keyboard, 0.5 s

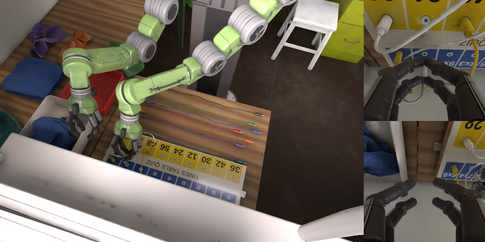R -323 780 381, -9 88 -46, 98 0 -19, 26, tips 18 -21 147, 18 21 147, -18 21 146, -18 -21 147. L -185 841 320, -16 86 -49, 95 0 -30, 0, tips 18 6 147, 18 -6 147, -18 -11 147, -18 7 147. Base. Camera 942, 2 88 48, 100 -2 0

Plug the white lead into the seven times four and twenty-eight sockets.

R> x1 L> d1 f19 s1
